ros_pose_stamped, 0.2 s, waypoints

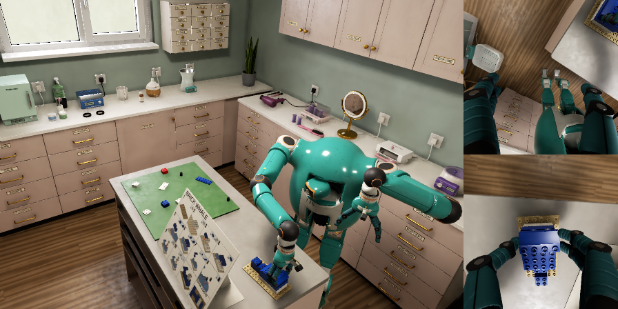R 587 -28 76, 0 0 -100, 93 -38 0, 58, tips 0 -40 145, 12 34 146, -12 35 146. L 399 183 266, 0 0 -100, 0 -100 0, 126, tips 0 75 145, 12 -74 147, -12 -74 147. Base. Camera 1460 160 1105, -78 -38 -50, -46 89 5
right_pose: {position: {x: 0.5873, y: -0.0276, z: 0.0760}, orientation: {x: 0.830, y: 0.557, z: 0.000, w: 0.002}}
right_gripper: {position: 0.0575}
right_thumb: {thumb_x: 0.0000, thumb_y: -0.0400, thumb_z: 0.1451}
right_index: {index_x: 0.0115, index_y: 0.0345, index_z: 0.1464}
right_middle: {middle_x: -0.0115, middle_y: 0.0347, middle_z: 0.1464}
left_pose: {position: {x: 0.3992, y: 0.1832, z: 0.2658}, orientation: {x: 1.000, y: 0.000, z: 0.000, w: 0.002}}
left_gripper: {position: 0.1261}
left_thumb: {thumb_x: 0.0000, thumb_y: 0.0751, thumb_z: 0.1454}
left_index: {index_x: 0.0115, index_y: -0.0740, index_z: 0.1466}
left_middle: {middle_x: -0.0115, middle_y: -0.0740, middle_z: 0.1466}
base: {forward: 0.0000, left: 0.0000, turn_left: 0.000}

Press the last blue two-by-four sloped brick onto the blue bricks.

right_pose: {position: {x: 0.5877, y: -0.0279, z: 0.0744}, orientation: {x: 0.830, y: 0.557, z: 0.001, w: 0.002}}
right_gripper: {position: 0.0428}
right_thumb: {thumb_x: 0.0000, thumb_y: -0.0151, thumb_z: 0.1392}
right_index: {index_x: 0.0115, index_y: 0.0137, index_z: 0.1415}
right_middle: {middle_x: -0.0115, middle_y: 0.0139, middle_z: 0.1415}
left_pose: {position: {x: 0.3992, y: 0.1835, z: 0.2656}, orientation: {x: 1.000, y: 0.000, z: 0.000, w: 0.002}}
base: {forward: 0.0000, left: 0.0001, turn_left: 0.000}
